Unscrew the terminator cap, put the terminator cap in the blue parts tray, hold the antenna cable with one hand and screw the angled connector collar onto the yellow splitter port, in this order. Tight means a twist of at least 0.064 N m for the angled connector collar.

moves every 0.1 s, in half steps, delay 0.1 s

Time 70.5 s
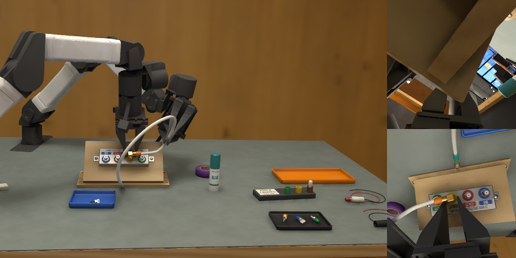C514 R465591544501598522402505483022 L488578540497505400593538499007

R502500500507450449500
R500500498507440441500
R497502495507440441500
R496502493507440441500
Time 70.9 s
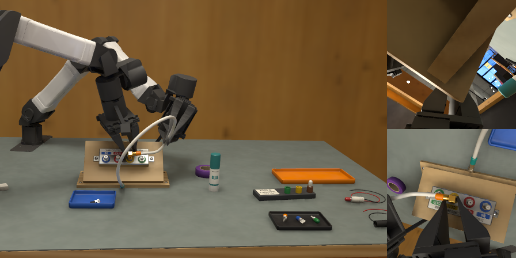C514 R465591544524592531419537454022 L488578540497505400593538499007

R496500493506452452496
R497500497502472473500
R498500498500490490496
R500500498500498498496
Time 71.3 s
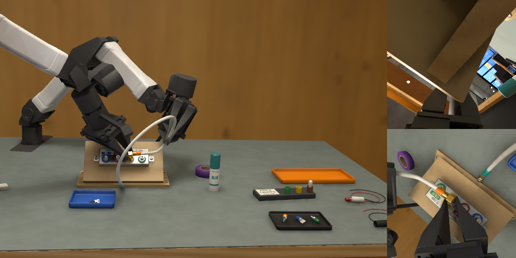C514 R465591544536584540441554440016 L488578540497505400593538499007

R500500498500500500496
R500500500500500500496
hold
hold
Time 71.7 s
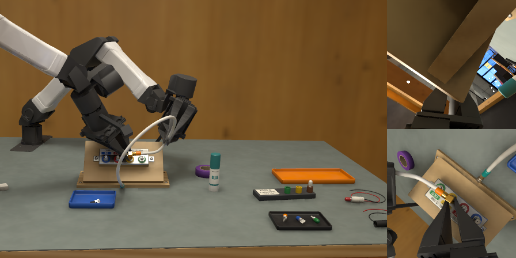C514 R465591544536585540441553440012 L488578540497505400593538499007

R500498502499514515497
R501498504494540538500
R503498503491562559500
R503498503491570568500
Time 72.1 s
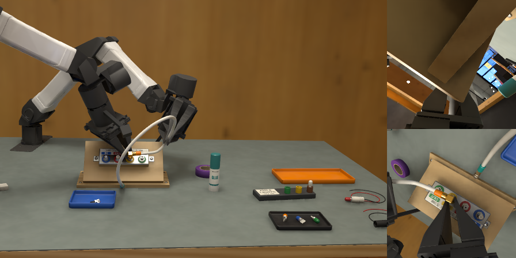C514 R465591544524592530419536453012 L488578540497505400593538499007

R501498506492566563500
R501498506495552550500
R501500506499534533510
R503500505502518516500
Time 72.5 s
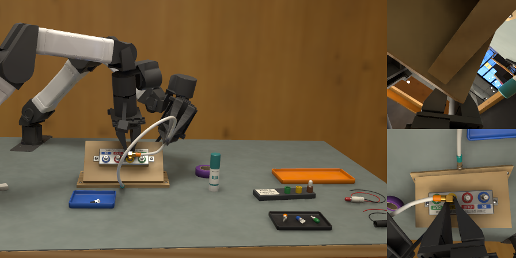C514 R465590544500598520401503485018 L488578540497505400593538499007

hold
hold
R501500504504488489500
R499502504505468468500
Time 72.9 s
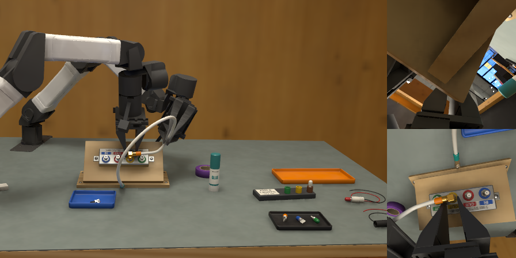C514 R465590545500598521401503485022 L488578540497505400593538499007

R500500500507450449500
R500500498507440441500
R499502494507440441500 L492504502
R497504495507440441500
